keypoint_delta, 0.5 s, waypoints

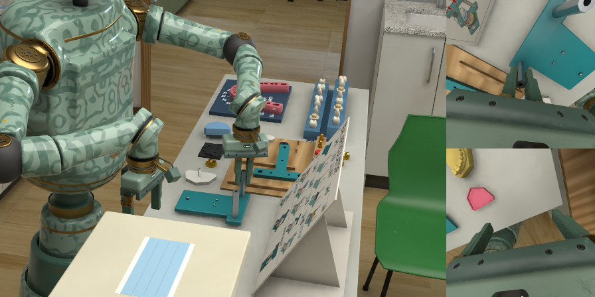R -138 853 1400, 0 100 0, -40 0 -92, 110. L 91 908 1692, 0 100 0, -99 0 -15, 15. Base. Camera 974, 2 44 90, 100 -4 0

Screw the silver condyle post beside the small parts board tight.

R500500500 L500504501523499521477499478 B500500500
